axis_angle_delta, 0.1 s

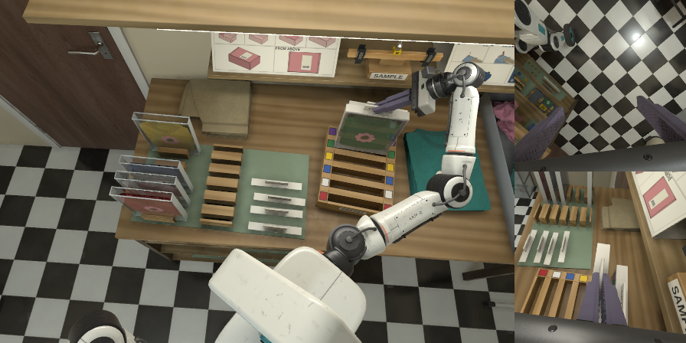R 227 -677 350, 56 33 -76, 50 -86 0, 5. L 259 528 333, 8 -6 -100, -6 100 -6, 128. Base. Camera 109 22 1253, 26 -29 -92, -74 -67 -1

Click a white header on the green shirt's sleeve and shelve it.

right position: -0.5 -0.3 0.0; rotation: -0.61 0.73 -0.30 0.3; gripper: 0.0
left position: 0.0 0.1 -0.1; rotation: -0.52 0.85 0.05 0.1
base: 0.0 0.0 0.0
